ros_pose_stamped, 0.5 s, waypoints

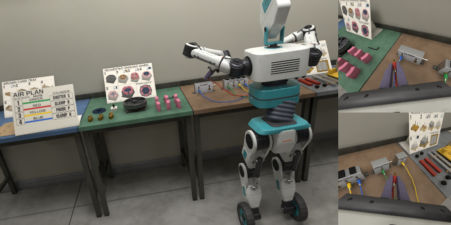R 489 -211 167, 57 -43 -71, -60 -80 1, 14. L 503 292 170, 59 40 -70, 56 -83 0, 14. Base. Camera -1375 816 733, 91 -10 -39, -15 -98 -10
right_pose: {position: {x: 0.4892, y: -0.2112, z: 0.1671}, orientation: {x: 0.877, y: -0.290, z: 0.363, w: 0.123}}
right_gripper: {position: 0.0138}
left_pose: {position: {x: 0.5025, y: 0.2920, z: 0.1699}, orientation: {x: -0.882, y: -0.269, z: -0.370, w: 0.112}}
left_gripper: {position: 0.0137}
base: {forward: 0.0000, left: 0.0000, turn_left: 0.000}

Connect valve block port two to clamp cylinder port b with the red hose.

right_pose: {position: {x: 0.4897, y: -0.1006, z: 0.1368}, orientation: {x: 0.911, y: -0.157, z: 0.376, w: 0.069}}
right_gripper: {position: 0.0000}
left_pose: {position: {x: 0.4936, y: 0.2653, z: 0.1407}, orientation: {x: -0.913, y: -0.134, z: -0.382, w: 0.055}}
left_gripper: {position: 0.0000}
base: {forward: 0.0001, left: 0.0000, turn_left: 0.000}
